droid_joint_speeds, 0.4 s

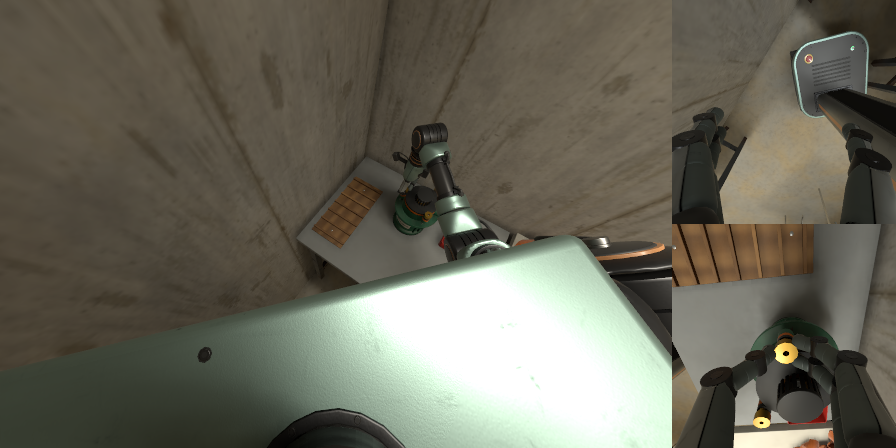R joints 18 19 82 18 -102 49, 506 -364 195, -1 0 -100, 63 -78 0, 15, tips 0 -16 145, 12 17 146, -12 15 146. L joints -58 10 116 6 -58 80, 70 275 53, 0 0 -100, -27 -96 0, 126, tips 0 75 146, 12 -74 147, -12 -74 147. Torso joints 907. Base. Camera 111 -14 867, 42 -10 -90, -23 -97 0

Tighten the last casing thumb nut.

[0.01, 0.01, -0.02, 0.03, 0.01, 2.12, 1.00, 0.000, 0.000, 0.000, 0.000, 0.000, 0.000, 0.000, 0.000, 0.000, 0.00, 0.00, 0.00, 0.00, 0.00, 0.00, 0.00, 0.000, 0.000, 0.000, 0.000, 0.000, 0.000, 0.000, 0.000, 0.000, 0.000, 0.000, 0.000, 0.000]
